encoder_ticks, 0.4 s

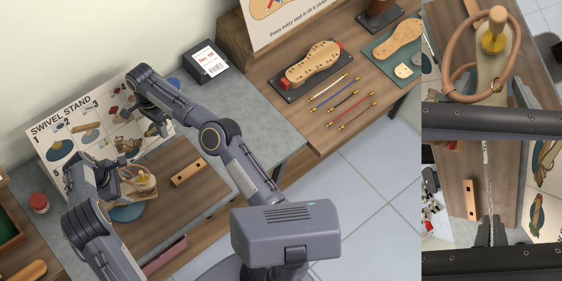R joints 1 82 19 19 -38 106 -85, 614 -186 933, -41 -3 -91, 91 6 -41, 4. L joints -11 61 -5 73 16 59 65, 529 11 926, -22 -45 -86, -90 43 0, 67. Torso joints 589. Base. Camera -161 325 2590, 35 -32 -88, -62 -78 4
2059,2983,2263,2263,1620,3255,1076,4,1917,2736,1989,2881,2231,2717,2789,67,589,0,0,2048

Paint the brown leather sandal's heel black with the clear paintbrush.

2059,2984,2263,2262,1620,3255,1075,0,1917,2737,1989,2881,2231,2718,2789,33,589,0,0,2048
